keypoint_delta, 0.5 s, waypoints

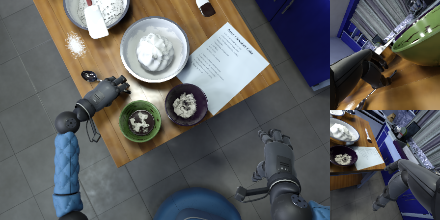R 250 746 -9, 0 100 0, 29 0 96, 96, tips 17 -13 122, 29 106 124, 6 107 125, -18 107 121. L -154 949 214, 31 86 40, -62 50 -60, 28, tips 17 -25 124, 26 -69 125, 6 -69 124, -13 -41 66. Camera 976, 0 99 15, 100 0 0

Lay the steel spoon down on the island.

R500500500500500500500500500 L500479500498503498503499503t501501501i500500500m500500500r500500500
